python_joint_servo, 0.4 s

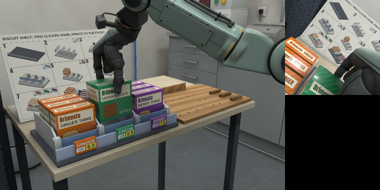R joints -56 18 100 -20 -86 30, 457 461 950, 1 -1 -100, 93 37 0, 41, tips 20 16 149, 20 98 150, 8 54 76, -13 51 67. Torso joints 712. Base. Camera -266 564 1151, 92 -25 -31, -26 -96 -1
arm.servo_j([-0.978, 0.315, 1.746, -0.352, -1.509, 0.517])
arm.gripper.move(0.041)
arm.move_thumb(0.020, 0.016, 0.149)
arm.move_index(0.020, 0.098, 0.150)
arm.move_middle(0.008, 0.054, 0.076)
arm.move_ring(-0.013, 0.051, 0.067)
torso.move(0.712)
base.move(0.000, 0.000, 0.000)

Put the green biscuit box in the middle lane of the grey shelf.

arm.servo_j([-0.976, 0.278, 1.672, -0.357, -1.396, 0.558])
arm.gripper.move(0.026)
arm.move_thumb(0.020, 0.030, 0.148)
arm.move_index(0.021, 0.083, 0.149)
